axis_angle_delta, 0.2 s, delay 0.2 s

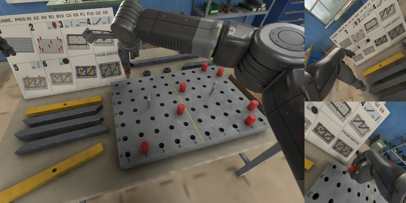R 606 99 115, 0 0 -100, 96 26 0, 16, tips 15 31 124, 23 62 125, 6 61 125, -10 43 56, -22 42 51. L 459 390 232, 0 0 -100, -96 -29 0, 96, tips 15 12 123, 23 -106 124, 6 -106 125, -10 -41 66, -22 -39 60. Base. Head 0 41. Camera 142 3 440, 67 0 -74, 0 -100 0

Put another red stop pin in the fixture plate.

right position: 0.1 0.3 -1.7; rotation: 0.73 -0.69 -0.01 0.3; gripper: 0.1; thumb: 0.1 1.9 -0.6; index: -0.1 -1.0 -0.3; middle: 0.0 -1.0 -0.4; ring: 0.0 0.0 0.0; little: 0.1 0.0 0.0
left position: 0.0 0.0 0.0; thumb: 0.0 0.0 0.0; index: -0.1 0.0 0.0; middle: 0.0 0.0 0.0; ring: 0.0 0.0 0.0; little: 0.0 0.0 0.1
base: 0.0 0.0 0.0
head: 0.1 0.0
